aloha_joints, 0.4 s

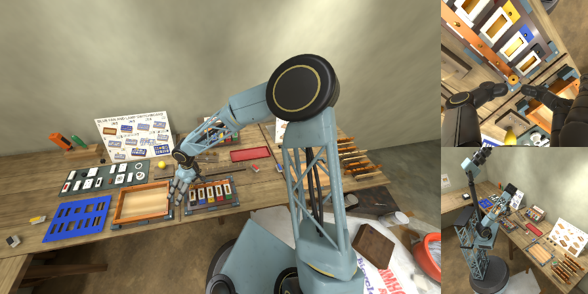R joints -41 44 44 113 -37 40 -73, 183 582 94, -11 -1 -99, -99 0 11, 22, tips 0 -24 158, 30 125 157, 0 22 160, -30 121 160. Torso joints 539. Base. Head 35 52. Camera 1 253 863, 50 35 -79, 58 -82 0
[-0.720, 0.773, 0.764, 1.978, -0.646, 0.694, -1.283, 0.15, 0.000, -0.024, 0.158, 0.030, 0.125, 0.157, 0.000, 0.022, 0.160, -0.030, 0.121, 0.160, 0.539, 0.000, 0.000, 0.000, 0.616, 0.909]

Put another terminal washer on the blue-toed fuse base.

[-0.721, 0.771, 0.672, 1.864, -0.581, 0.749, -1.123, 0.03, 0.000, -0.016, 0.155, 0.030, 0.118, 0.162, 0.000, 0.008, 0.155, -0.030, 0.120, 0.161, 0.539, 0.000, 0.000, 0.000, 0.613, 0.909]
